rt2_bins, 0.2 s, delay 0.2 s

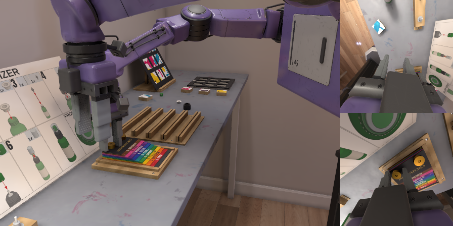R 623 -69 916, 0 1 -100, -77 -63 0, 34. L 629 201 1062, 0 0 -100, 69 -72 0, 42. Base. Camera 554 752 1273, -11 -94 -32, -99 11 -1

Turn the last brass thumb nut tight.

0 128 128 128 127 128 212 162 128 128 128 128 128 128 141 128 128 128
